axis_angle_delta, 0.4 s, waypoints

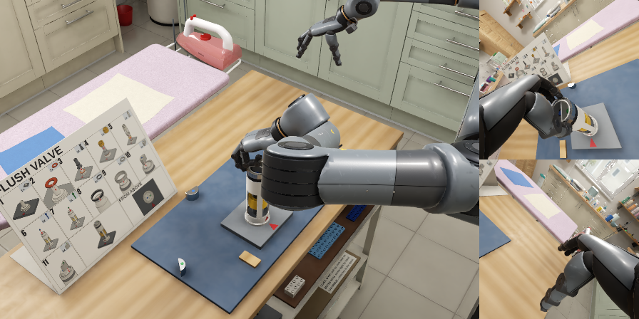R 556 -404 1094, 0 0 -100, 100 0 0, 96, tips 17 -13 122, 29 106 123, 6 107 125, -18 107 121. L 528 65 1059, 0 1 -100, -99 -16 0, 53, tips 17 -12 123, 27 -81 125, 6 -80 124, -13 -40 62. Base. Camera 143 916 1940, 34 -65 -68, -89 -45 0

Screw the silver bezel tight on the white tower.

right position: 0.0 0.1 -0.1; rotation: -1.00 0.01 -0.09 0.1
left position: -0.1 0.2 0.0; rotation: -0.01 0.01 -1.00 48.3; gripper: 3.8; thumb: 0.0 -1.0 -0.1; index: 0.0 0.5 0.0; middle: 0.0 0.6 -0.1; ring: 0.0 -0.1 -0.4
base: 0.0 0.0 0.0
